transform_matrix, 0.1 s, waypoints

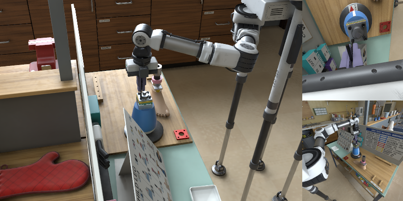R 754 206 1061, 1 -1 -100, -100 -2 -1, 4. Base. Camera 989 1281 1865, -20 -76 -62, -97 23 3
matrix: 0.015 -1.000 0.009 0.754 -1.000 -0.016 -0.011 0.206 0.012 -0.009 -1.000 1.061; gripper: 0.004
base: 0.000 0.000 0.000

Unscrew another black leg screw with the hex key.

matrix: 0.721 -0.693 0.006 0.755 -0.693 -0.721 -0.009 0.206 0.011 0.003 -1.000 1.059; gripper: 0.000
